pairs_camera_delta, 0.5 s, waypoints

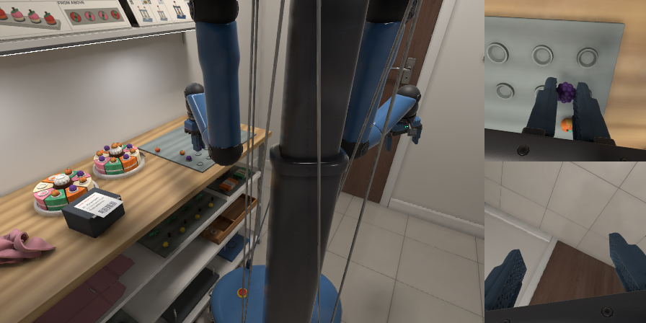R 632 -72 1127, 28 69 67, -96 26 14, 94. L -175 -61 1153, -2 84 55, -65 40 -64, 21. Base. Camera 603, 0 -86 -51

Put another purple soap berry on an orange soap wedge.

R: position x=+0 y=+0 z=+0 | L: position x=-178 y=+1 z=-93 rotation rx=+1.2 ry=-3.0 rz=+4.7 grip=-4 | base forward=+0 left=+0 turn_left=+0.0
